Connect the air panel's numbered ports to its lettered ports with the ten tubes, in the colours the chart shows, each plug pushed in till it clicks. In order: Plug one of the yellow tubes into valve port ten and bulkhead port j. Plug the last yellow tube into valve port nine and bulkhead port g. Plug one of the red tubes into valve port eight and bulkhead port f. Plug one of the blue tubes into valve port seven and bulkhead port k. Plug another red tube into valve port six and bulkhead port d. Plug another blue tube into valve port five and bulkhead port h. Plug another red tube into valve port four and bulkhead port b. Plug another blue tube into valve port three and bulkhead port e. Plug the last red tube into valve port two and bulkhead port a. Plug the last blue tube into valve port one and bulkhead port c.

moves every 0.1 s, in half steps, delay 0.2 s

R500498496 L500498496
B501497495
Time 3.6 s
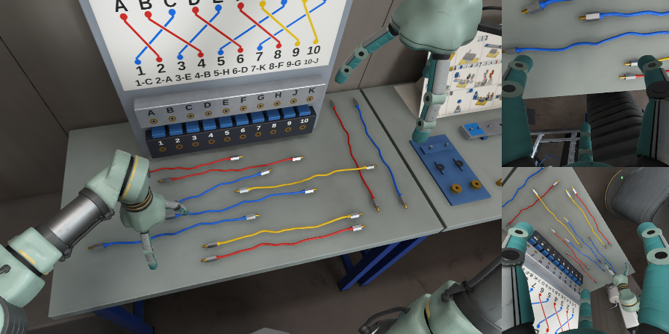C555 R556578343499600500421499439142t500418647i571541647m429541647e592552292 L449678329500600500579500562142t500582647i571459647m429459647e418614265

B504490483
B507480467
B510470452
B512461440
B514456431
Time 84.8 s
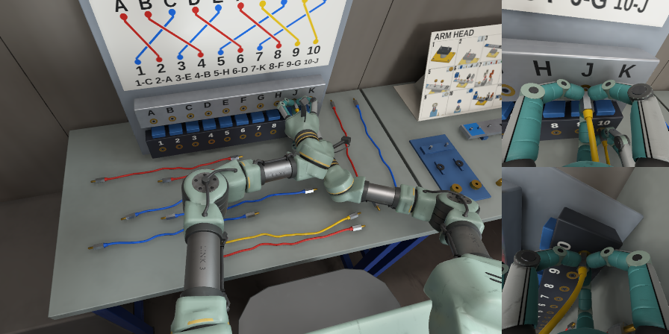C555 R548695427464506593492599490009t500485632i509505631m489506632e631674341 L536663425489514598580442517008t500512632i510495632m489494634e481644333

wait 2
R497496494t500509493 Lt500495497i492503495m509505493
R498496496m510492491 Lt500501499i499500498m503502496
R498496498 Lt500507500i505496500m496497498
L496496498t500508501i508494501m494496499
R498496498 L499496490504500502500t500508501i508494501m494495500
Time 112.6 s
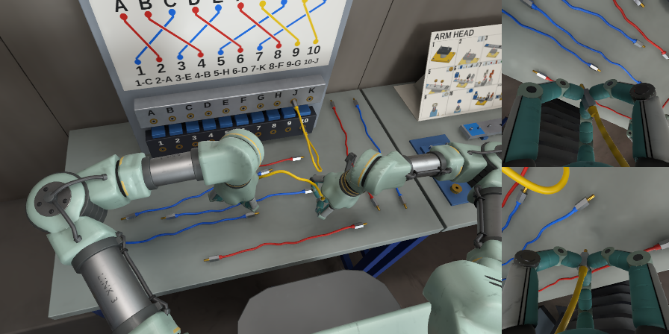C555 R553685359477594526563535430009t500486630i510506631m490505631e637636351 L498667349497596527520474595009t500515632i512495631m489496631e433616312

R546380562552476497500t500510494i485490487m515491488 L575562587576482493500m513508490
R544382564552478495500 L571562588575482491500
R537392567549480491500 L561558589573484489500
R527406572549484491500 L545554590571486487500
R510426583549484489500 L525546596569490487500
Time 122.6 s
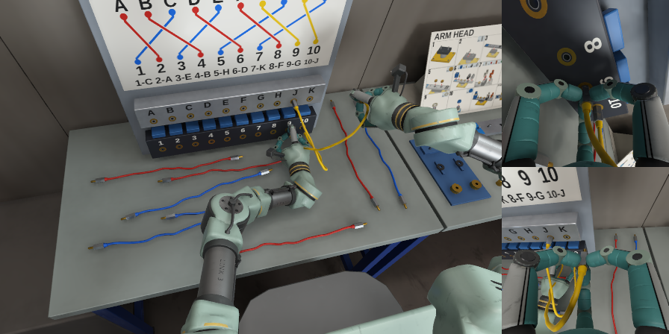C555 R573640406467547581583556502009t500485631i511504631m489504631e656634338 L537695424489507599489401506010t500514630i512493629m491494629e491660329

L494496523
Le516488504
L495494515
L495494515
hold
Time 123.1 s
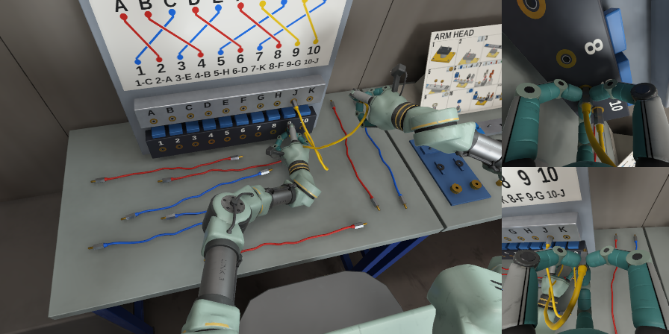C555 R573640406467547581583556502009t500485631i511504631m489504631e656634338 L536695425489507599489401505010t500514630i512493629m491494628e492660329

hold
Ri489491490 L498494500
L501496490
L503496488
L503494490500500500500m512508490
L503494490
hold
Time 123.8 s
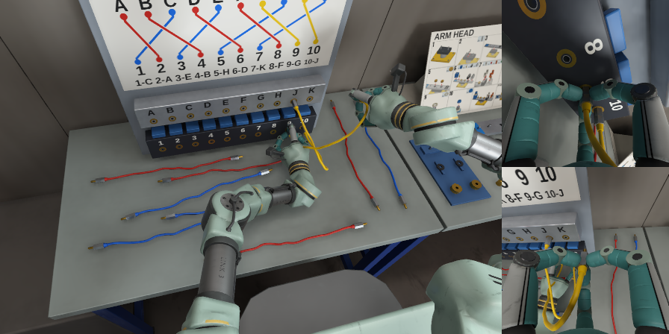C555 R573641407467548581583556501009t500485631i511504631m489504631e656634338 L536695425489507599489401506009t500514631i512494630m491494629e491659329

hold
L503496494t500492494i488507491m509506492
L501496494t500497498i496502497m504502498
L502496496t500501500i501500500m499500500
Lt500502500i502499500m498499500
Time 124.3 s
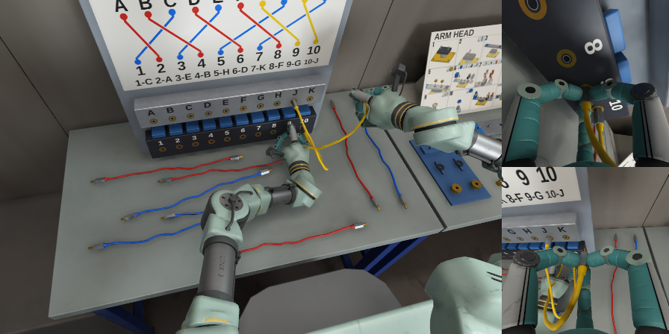C555 R573641406467548581583556502009t500485631i511504631m489504631e656634338 L536695425488507599489401506009t500514631i512494631m491494629e491659329

L500496498t500504500i503498500m497499500
L500496496t500504500i503498500m496498500
L499496488t500512501i511493501m488493502
L498496476m488493502
Rt500512491m512489488 L492498457m489495502
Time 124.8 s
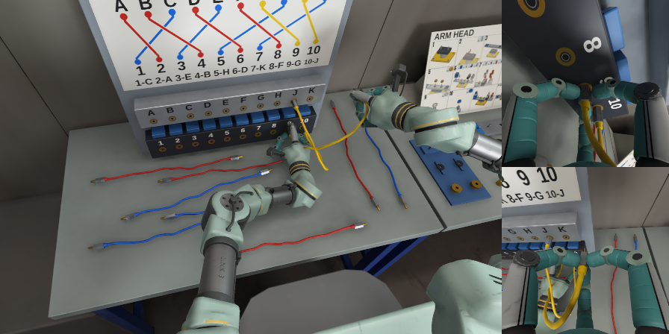C555 R573641406467547581583556502009t500485631i511504631m489504631e656634338 L537695424489507599489401506018t500519631i515492631m488492630e491659329

L482496437t500503501
R494496497 L468492419496500498500m497499501e431510493
R487496495 L457484404490500497500t500501500e412506488
R473496493502500500500 L449474390480500496500e402498485
R455494492504500502500 L447464383471498495500e400496479
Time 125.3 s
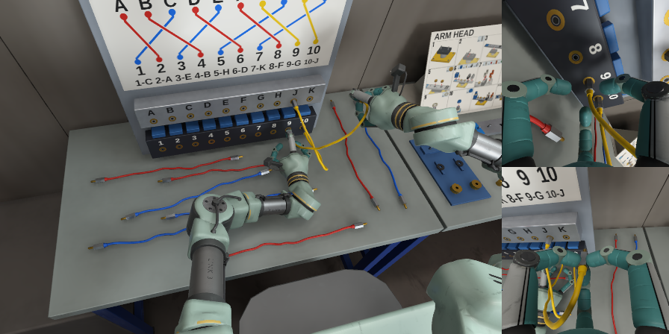C555 R572641406466547581583556502009t500485631i511504631m489504631e656634338 L534694413489509599488401507041t500529633i525486632m476486632e483661328

R429492489506500501500 L442454379465498493500e405494475
R408492487506500501500 L440448381459496494500e411496472
R390490484508500501500 L431448386457494496500e423496471
R382492483510500503500 L423450391460492500500e433498472
R380490485510500503500 L416454400462490504500e439496474
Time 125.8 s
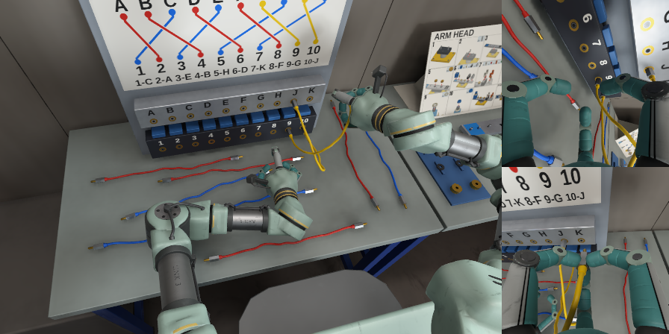C555 R557640404466544583582556504009t500485631i511504631m489504631e643635348 L520686385489536593483408534041t500529632i525486632m475486632e457661322

R384492485510500501500 L413456406464490505500e443488475
R390492484508500501500t500513493i483493487m517493487 L411458414465490507500e436442486
R394496484508500503500 L410458418463490508500e431376495
R398500488510500503500 L408458420456490506500e420338488
R407510491512500503500 L406458421452488503500e419352468
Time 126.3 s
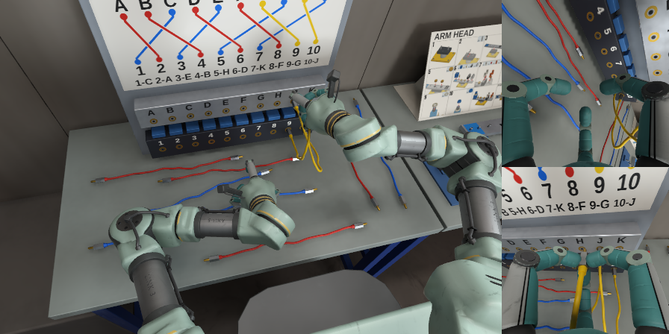C555 R534639402465538586582557508009t500485631i511504631m489504631e623636356 L503678366483557580483418555041t500529632i525486632m475486632e446658317

R423526495516500504500m517491487 L413462426450488501500e425392455
R442546502520500504500t500511493i484492488m516491488 L423466433456490500500
R463570512525500506500 L443474451468494501500
R482580518527500505500t500510494i484492489m515492489 L463478471482496502500
R492580519525498508500i485493489 L483488488
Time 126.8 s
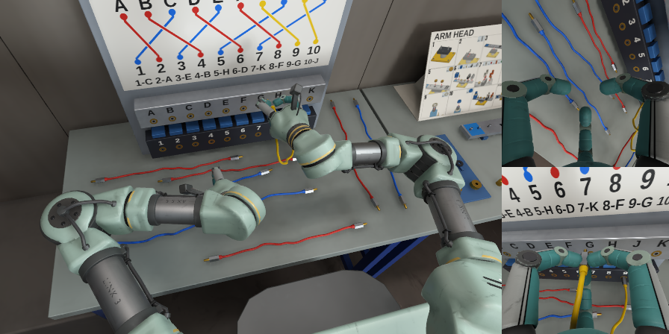C555 R515644401465527590580558514009t500486632i510505632m490506632e605642359 L484671349477580556480440577041t500529632i525486632m475486632e430630311

R498572518523498506500
R498554518518500504500t500509494i486493489m514492489
R498540516514500503500i486493490m514493490 L502496498
R497524512510500503500i487493490
R499514506t500509495m513493491
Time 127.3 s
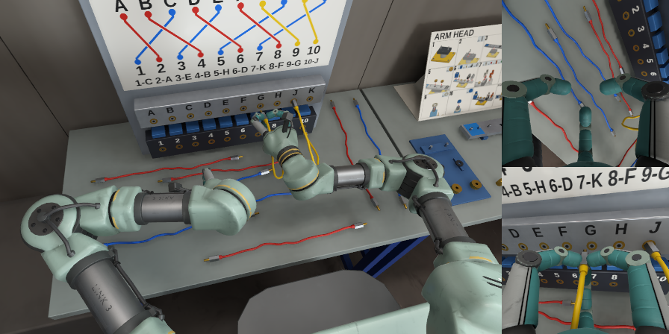C555 R513660406464510593578558524009t500486632i510505632m489506632e605656357 L480670347476582551479444580041t500529632i525486632m475486632e426626307

R500504502
Rt500508495i487494491
hold
hold
hold
hold
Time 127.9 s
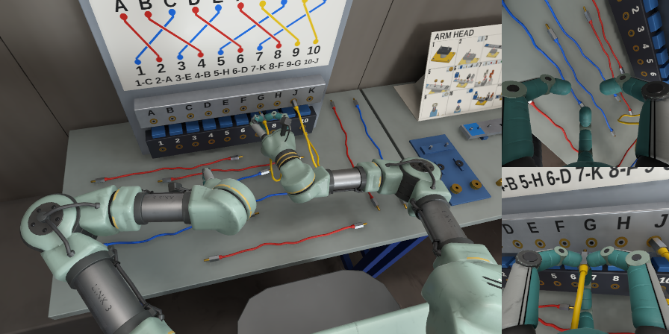C555 R513663408464506593577558526009t500486632i510505633m489506632e604658356 L480669347476582551479444580041t500529632i525486632m475486632e426625307

R504496500 L506498497
R506496499i488494491m512493491
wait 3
R499500508504508502500
R498500518508514501500
R496502524510518501500
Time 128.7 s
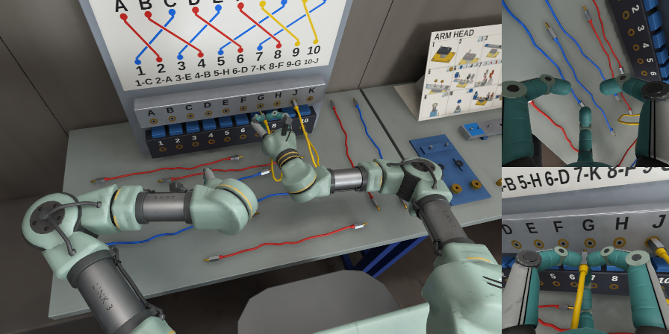C555 R513663408464506593577558526009t500486632i510505633m489506632e605658356 L481669347476582551479444580041t500529632i525486632m475486632e426625307

R498500526510516501500
R498498522
R498498518
R498496516
R498496516
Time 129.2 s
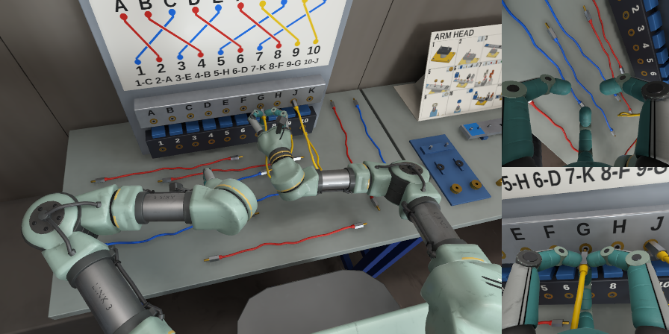C555 R513663414474500596579557521009t500486632i510505633m489506632e599661355 L481670347476582551479444580041t500529632i525486632m475486632e426625307

R496496520
R496498522
R496498522
R496498522t500509495i487493491m514492491
Ri486492490m515492490
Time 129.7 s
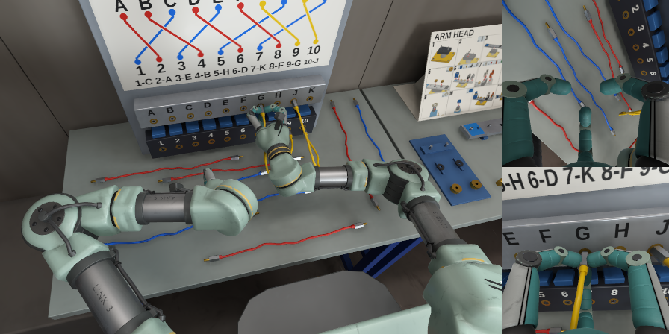C555 R512663417474500596579557522009t500486631i510505632m489506632e598660356 L481669346476582552479444580041t500529632i525486632m475486632e426625307

R497498514t500510494i485492489
Rm515491489
hold
hold
R502496500
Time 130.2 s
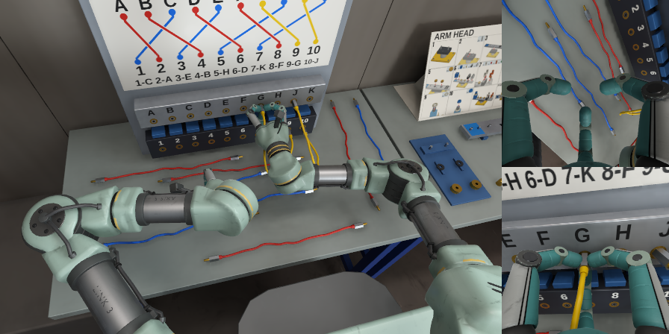C555 R512663418474500596579557522009t500487631i510505632m489506632e597659356 L481669346476582552479444580041t500529632i525486632m475486632e426626307

R503496490
R503496490
R503496490
hold
Rt500509494i486492489m514492489
Ri487493490m514492490
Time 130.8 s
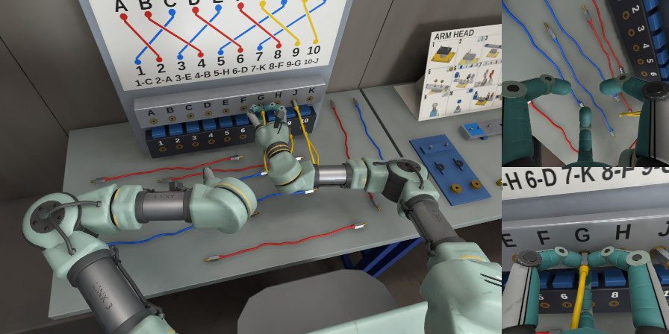C555 R512663418474500597579557521009t500487632i510505633m489506633e598660356 L481670347476582551479444580041t500529632i525486632m475486632e426625307

Rt500506496i490495493m511494493 L498498498
Rt500502499i496498498m504498498 L482500504498500500500
R501496494t500499500i501500500m499500500 L459506512494500499500
R502496498t500498500i502501500m498501500 L422512522490500499500
R500496500t500497499i503502499m498501499 L390520531488502499500
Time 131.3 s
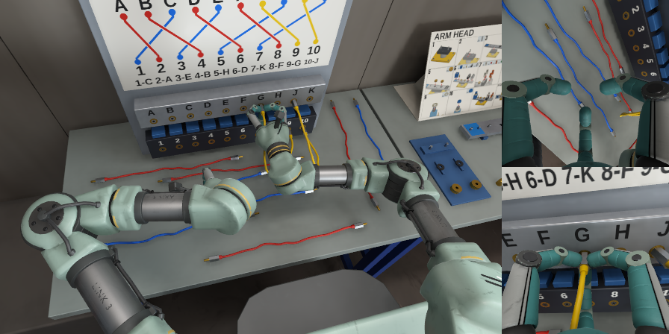C555 R512663417474500597579557521009t500486632i510505633m489506633e598660356 L480670347476582551479444580041t500529632i525486632m475486632e426626306

Rt500496499i504502499m497502499 L363524539484502500500e444588415
R502496498t500488500i511507500m489507499 L350528545482502500500
R505496487t500488501i513508500m487508499 L342528547482502500500
R512496477i510506500m490506500 L342528547482502500500
R522486460 L344528549482502498500
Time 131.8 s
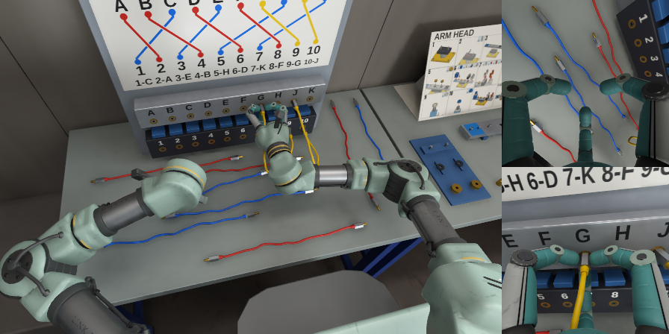C555 R512662417474500596579557522021t500480632i515508633m484509633e598659356 L456674354477588542479454586041t500529632i525486632m475486632e414641291

R535470444 L346530551482502498500
R550450433496498500500 L353536556484502500500
R563434426490494497500 L363544561484504500500
R569418421480488496500 L382552566484504500500
R571410419471484493500 L404556563486504499500
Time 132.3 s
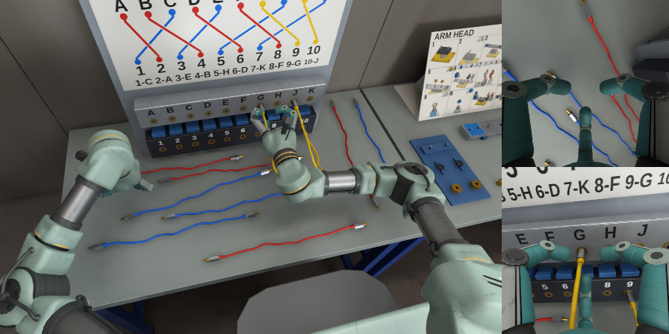C555 R518657407473502596579557521042t500471633i525514633m475515633e606660355 L417683366480594527479469593041t500529632i525486632m475486632e413649286

R564410417465482491500 L431548553490502501500
R561416420463480491500e553416509 L455534538494502501500
R554430418457478494500 L476520524496500502500
R554440418451478497500 L489508515
R552454415442478500500 L497500508
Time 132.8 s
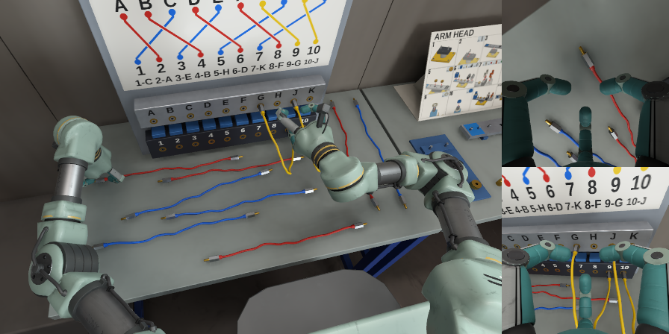C555 R531642391463522590580558519042t500471633i525514633m475515633e617651356 L399694377483597518481479596041t500529632i525486632m475486632e421650297

R554468410432480503500
R555486404422486507500 L504496500
R559502404415496510500
R558526418411506513500
R558550436413518512500 L502496498
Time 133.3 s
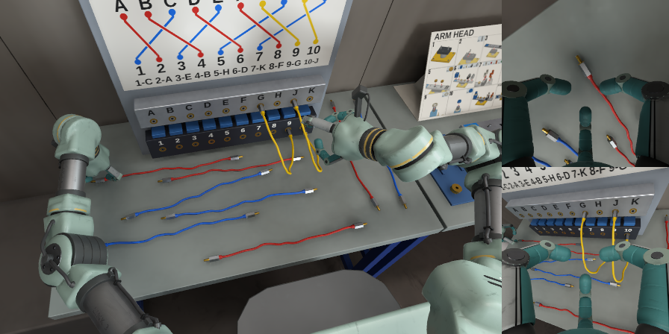C555 R542634372450557565578563504042t500471633i525514633m475515633e633628353 L397696379482597517481479596041t500529632i525486632m475486632e423649300

R556578460413528510500
R556598479412538504500
R553604489414542500500
R549600491421544497500
R539578492438538498500
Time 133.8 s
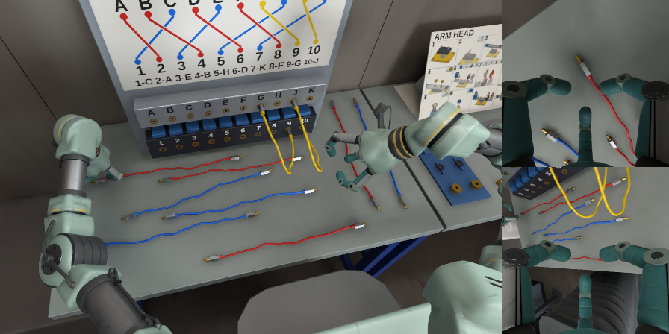C555 R556650358451585520567551446042t500471633i525514633m475515633e650629343 L397696379481597517481479596041t500529632i525486632m475486632e423649300

R530556495456530498500
R516530496476516500500
R508512497490508499500
hold
R500498498500500500500
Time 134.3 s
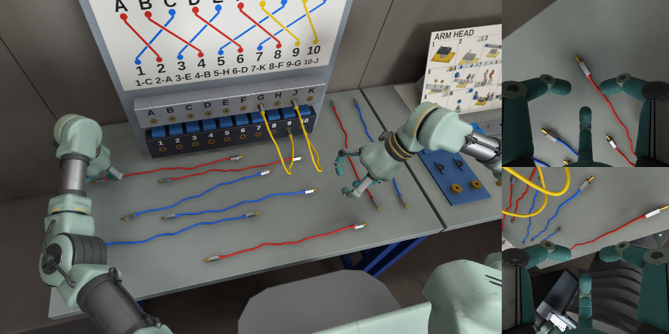C555 R563665357454589497552524418042t500471633i525514633m475515633e654634340 L397696379481597518481479596041t500529632i525486632m475486632e423649300

R500498498
hold
L502498498t500495500i497502500m504502500
L498510500t500494500i496502500
L490524503500498500500m504502500
